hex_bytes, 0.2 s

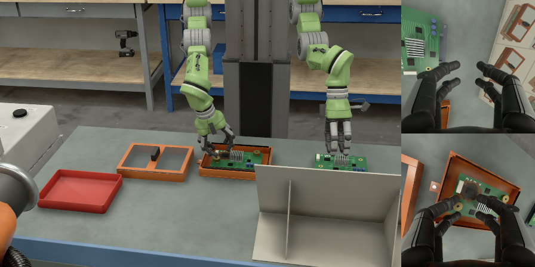R 20 845 1360, 26 95 19, 94 -29 17, 29, tips 18 -22 147, 18 23 147, -18 22 146, -18 -22 147. L 357 781 1218, 0 93 -36, -4 -36 -93, 28, tips 18 22 147, 18 -22 147, -18 -22 147, -18 22 147. Base. Camera 917, -3 50 86, 100 5 0

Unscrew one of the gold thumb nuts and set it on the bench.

80B7F57FE837829D19C55800800800800800800800800800800800800800800800800800800C6A800800800800800800800800800800800800800800800
